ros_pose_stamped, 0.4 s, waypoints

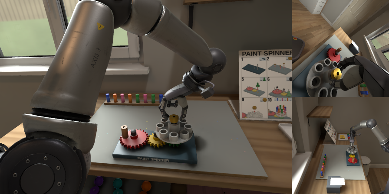R 286 -455 136, 0 -1 -100, 60 80 -1, 34, tips 12 15 105, 20 62 105, 6 62 105, -9 34 55. Base. Camera -146 -245 435, 87 -25 -43, -30 -95 -6
pose: {position: {x: 0.2856, y: -0.4548, z: 0.1361}, orientation: {x: 0.319, y: 0.948, z: -0.003, w: 0.001}}
gripper: {position: 0.0342}
thumb: {thumb_x: 0.0124, thumb_y: 0.0154, thumb_z: 0.1048}
index: {index_x: 0.0197, index_y: 0.0624, index_z: 0.1052}
middle: {middle_x: 0.0056, middle_y: 0.0621, middle_z: 0.1050}
ring: {ring_x: -0.0085, ring_y: 0.0339, ring_z: 0.0552}
base: {forward: 0.0000, left: 0.0000, turn_left: 0.000}

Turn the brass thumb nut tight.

pose: {position: {x: 0.2853, y: -0.4550, z: 0.1362}, orientation: {x: -0.166, y: 0.986, z: -0.003, w: -0.001}}
thumb: {thumb_x: 0.0122, thumb_y: 0.0147, thumb_z: 0.1048}
index: {index_x: 0.0197, index_y: 0.0624, index_z: 0.1051}
middle: {middle_x: 0.0056, middle_y: 0.0622, middle_z: 0.1050}
ring: {ring_x: -0.0085, ring_y: 0.0339, ring_z: 0.0553}
base: {forward: 0.0000, left: 0.0003, turn_left: 0.000}
